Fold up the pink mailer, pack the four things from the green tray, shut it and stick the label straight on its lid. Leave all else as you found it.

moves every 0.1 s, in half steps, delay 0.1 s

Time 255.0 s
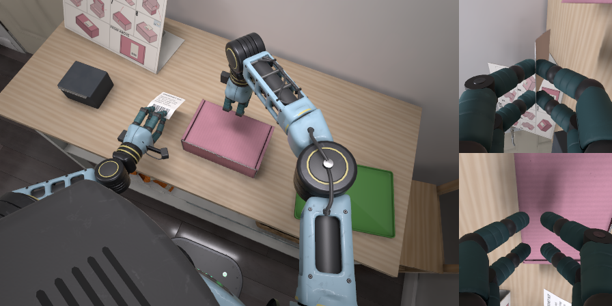C567 R518672362501600503462503408010t519487631i519513631m481513631r481487631e549609289 L465674354535522591492598480000t519505630i519494631m481495631r481506630e375652272

L624502469498504499500
L624502469498504499500
L624502469498504499500
L625502467498504499500
L624502469
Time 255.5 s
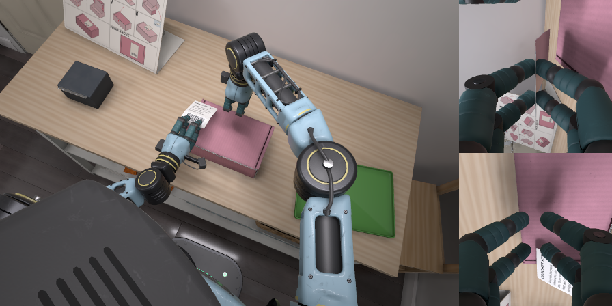C567 R519672362501600503462503408010t519487631i519513631m481513631r481487631e549609289 L489676348536523590491597479000t519505630i519494631m481495631r481506630e396670273

L624502469498502499500
L609502473498502499500
L574500479
hold
hold
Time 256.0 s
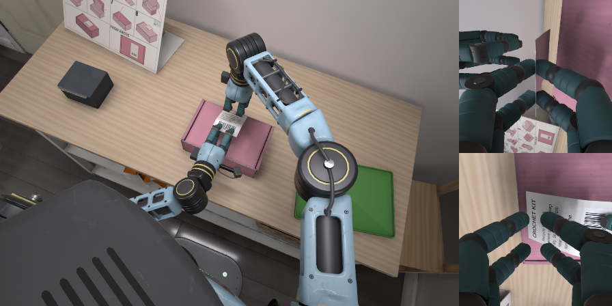C567 R519672362500600503462503408010t519487631i519513631m481513631r481487631e549609289 L511676343536524590491597478000t519505630i519494631m481495631r481506630e417677273

L501498498500502500500
Lt500490495
hold
R500500496 L501500498
R498524495 L500514500495500502500
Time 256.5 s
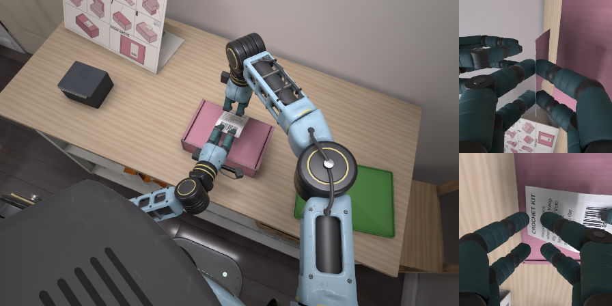C567 R519672362501600503462503408010t519487631i519513631m481513631r481487631e549609289 L511676343537524590491597478000t519506630i519494631m481495631r481506630e418678273

R497552489 L498530499488498505500
R494572486 L496536495486498506500
R493574483 L494534490
R495562484 L496526487
R496550487500498500500e496520500 L496520487495500502500
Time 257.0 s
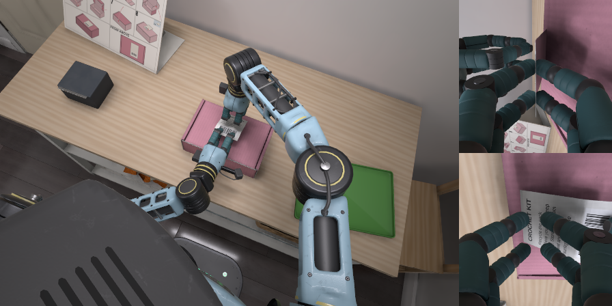C567 R518683360501600503462503408010t519487631i519513631m481513631r481487631e549614289 L511682342536531588488595471000t519506630i519494631m481495631r481506630e419678273

R497536492 L497512489492500503500
R500530496 L498508495488500505500e507502495
R499524497 L499504497487500504500
R501520498 L501502498488500505500
R501514498 L501500498491500504500
